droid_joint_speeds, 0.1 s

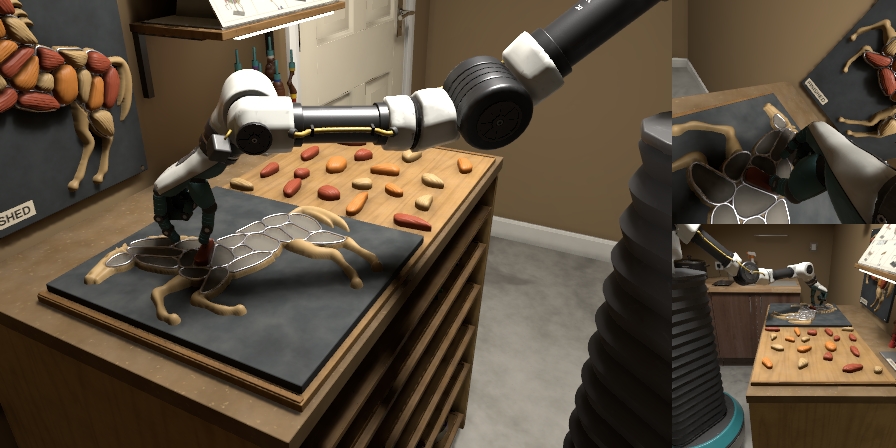R joints 39 18 53 4 -58 18, 620 -446 66, 0 0 -100, 90 -44 0, 15, tips 17 26 125, 15 69 125, 7 43 74, -10 40 66, -21 39 59. Torso joints 443. Base. Camera 684 309 471, -32 -82 -47, -93 37 -1

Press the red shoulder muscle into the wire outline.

[0.06, -0.04, -0.09, -0.04, 0.02, 0.00, 0.84, 0.000, 0.000, 0.000, 0.000, 0.000, 0.000, 0.000, 0.000, 0.000, 0.000, 0.000, 0.000, 0.000, 0.000, 0.000, 0.000, 0.000, 0.000, 0.00]
